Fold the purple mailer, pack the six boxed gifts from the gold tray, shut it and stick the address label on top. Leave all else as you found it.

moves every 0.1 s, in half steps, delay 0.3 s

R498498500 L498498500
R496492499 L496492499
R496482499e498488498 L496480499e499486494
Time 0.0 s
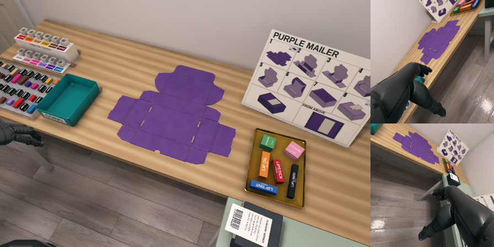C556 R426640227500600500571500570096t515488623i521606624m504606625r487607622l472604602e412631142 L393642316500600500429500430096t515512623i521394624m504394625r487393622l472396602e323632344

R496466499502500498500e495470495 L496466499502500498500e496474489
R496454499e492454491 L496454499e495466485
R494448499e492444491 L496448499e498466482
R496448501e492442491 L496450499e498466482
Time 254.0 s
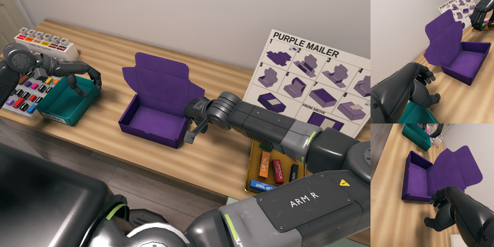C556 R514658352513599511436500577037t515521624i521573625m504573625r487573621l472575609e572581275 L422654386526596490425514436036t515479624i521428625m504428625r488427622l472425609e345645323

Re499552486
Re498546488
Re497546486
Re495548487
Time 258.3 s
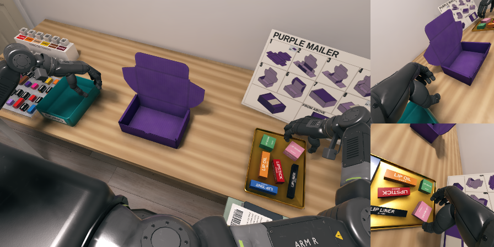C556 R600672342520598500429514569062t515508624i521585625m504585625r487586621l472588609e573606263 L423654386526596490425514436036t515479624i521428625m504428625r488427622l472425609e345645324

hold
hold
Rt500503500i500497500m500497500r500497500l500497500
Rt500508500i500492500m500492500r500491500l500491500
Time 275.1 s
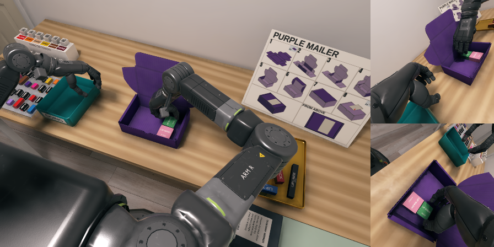C556 R490668370531595504409528532049t515515624i521579626m504579625r487579622l472581609e549613305 L422654386526596490425514436036t515479624i521428625m504428625r488427622l472425609e345645324

R593492436499500513500t500504500i500495500m500495500r500495500l500496500
R595494437499500513500t500503500i500496500m500495500l500496500
R596496441498500511500t500501500i500499500m500501500e543482411
R599498444496498511500t500506499i500496499m500499500e535478415
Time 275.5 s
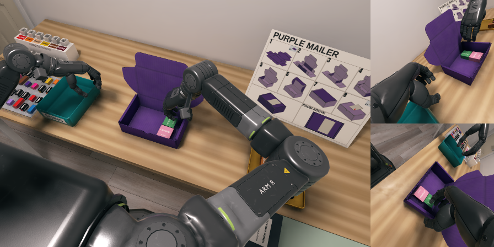C556 R503661360525597504408523531040t515521624i521575626m504576625r487574622l472577610e560610292 L422654386526596490425514436036t515479624i521428625m504428625r488427622l472425609e345645324

R598500449496498511500t500501500i500499500
R600500450498500511500t500505499i500496499m500497500
R602502450498500511500t499498500i500501500
R600500450497500513500
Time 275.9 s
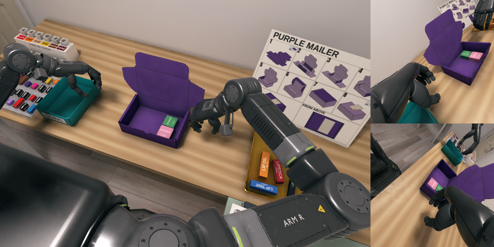C556 R524661348516599503406515530034t515523624i521571625m504573625r487571622l472573610e571607272 L422654386526596490425514436036t515479624i521428625m504428625r488427622l472425609e345645324

R598502451497500513500
R598506451498498511500
R596516451498498509500
R585538458
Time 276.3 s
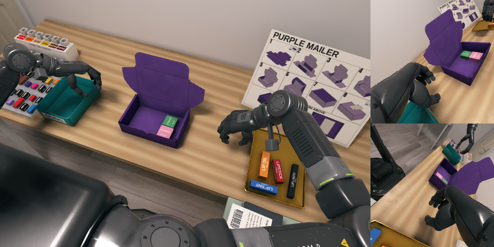C556 R546661337507600501405506530031t515524624i521569625m504571625r487571622l472573610e574604257 L422654386526596490425514436036t515479624i521428625m504428625r488427622l472425609e345645324

R572554464e499504494
R540540477
R513512493
hold
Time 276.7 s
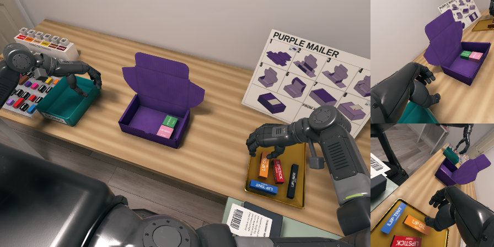C556 R566665327500600500404500529032t515523624i521570625m504570625r487571622l472573610e575603251 L422654386526596490425514436036t515479624i521428625m504428625r488427622l472425609e345645324

R498498500500500500500
R498498500
hold
hold
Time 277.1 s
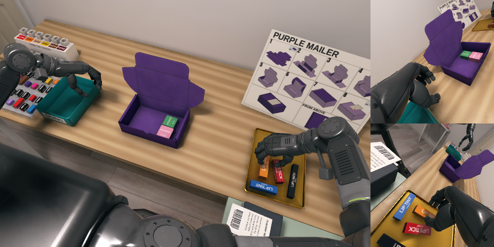C556 R572671325500600500404500529032t515523624i521570625m504570625r487571622l472573610e574604251 L423654386526596490425514436036t515479624i521428625m504428625r488427622l472425609e345645324

hold
R496498501
R496498503
hold
hold
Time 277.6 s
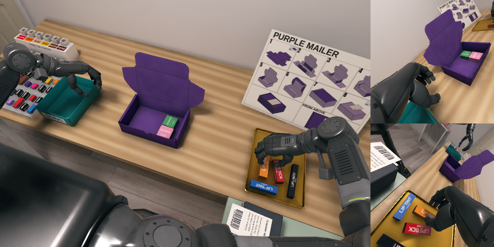C556 R571671325500600500404500529032t515523624i521570625m504570625r487571622l472573610e574604251 L423654386526596490425514436036t515479624i521428625m504428625r488427622l472425609e345645324

hold
R498524500500502500500
R498548500500504500500
R498556498
R500548500
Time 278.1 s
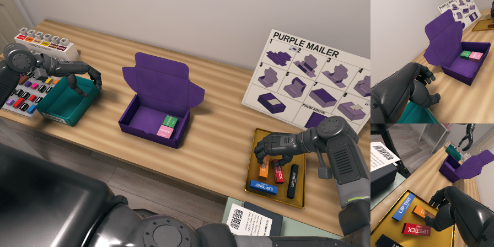C556 R571671325500600500404500529032t515523624i521570625m504570625r487571622l472573610e574604251 L423654386526596490425514436036t515479624i521428625m504428625r488427622l472425609e345645324

R500528498
hold
hold
R498498500t500501500i500499500m500498500r500497500l500498500
